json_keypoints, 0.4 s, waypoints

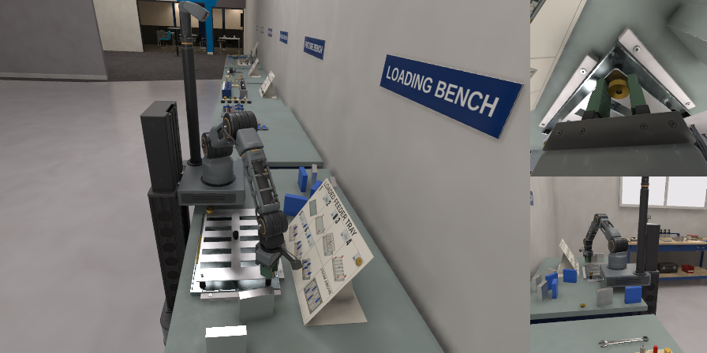R 250 -494 68, 0 0 -100, -59 -80 0, 29. Base. Camera 147 -1170 779, 10 88 -47, 100 -8 4
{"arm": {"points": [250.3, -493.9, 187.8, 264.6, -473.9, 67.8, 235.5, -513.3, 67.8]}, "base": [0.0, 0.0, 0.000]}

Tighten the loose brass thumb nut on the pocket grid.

{"arm": {"points": [250.2, -493.8, 186.9, 269.8, -468.9, 66.9, 230.3, -518.0, 66.8]}}
